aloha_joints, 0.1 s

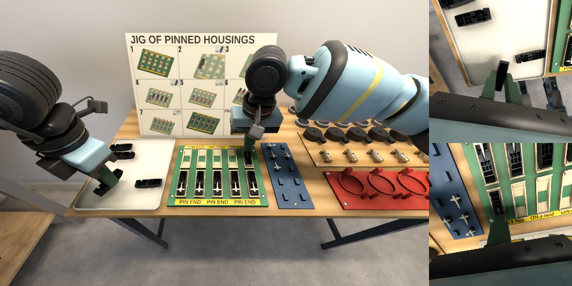R joints 129 27 -85 100 94 -96 -107, 515 -95 37, 0 0 -100, 0 100 0, 0. L joints 142 59 -93 131 -76 93 50, 398 238 61, 0 0 -100, -38 -93 0, 18. Torso joints 263. Base. Head 0 48. Camera 236 0 357, 67 0 -74, 0 -100 0
[2.471, 1.027, -1.615, 2.289, -1.334, 1.621, 0.880, 0.16, 2.249, 0.475, -1.486, 1.745, 1.635, -1.674, -1.867, 0.00, 0.263, 0.000, 0.000, 0.000, 0.001, 0.830]

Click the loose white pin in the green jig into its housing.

[2.444, 0.962, -1.590, 2.263, -1.340, 1.623, 0.545, 0.11, 2.237, 0.476, -1.492, 1.748, 1.623, -1.665, -1.867, 0.00, 0.264, 0.000, 0.000, 0.000, 0.000, 0.830]
